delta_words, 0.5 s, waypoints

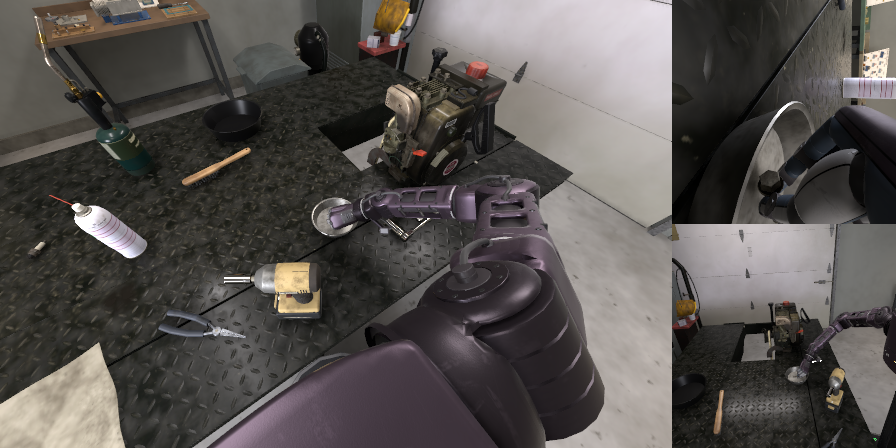R -6 623 443, -32 76 57, -87 0 -49, 0, tips 13 31 105, 14 46 106, 6 37 56, -8 34 50, -18 33 45. Base. Head -34 55. Camera 642, 0 82 57, 100 0 0

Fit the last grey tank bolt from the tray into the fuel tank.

R up 34 away 1 tipaway 0t501505498i501494498m500500500r500501500l500501500 B500500500 E500499
